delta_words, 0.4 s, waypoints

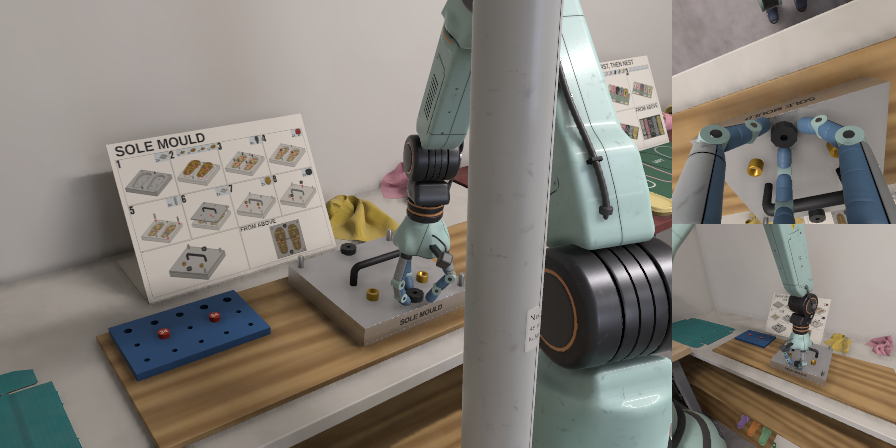R 157 589 944, -1 100 2, -97 -1 24, 36, tips 0 -26 146, 22 13 146, -22 13 147. Base. Camera 657, 1 44 90, 100 -3 0

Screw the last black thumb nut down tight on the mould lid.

R right 0 ccw 51 tipright 1 open 1t500500500i500500500m500500500 B500500500
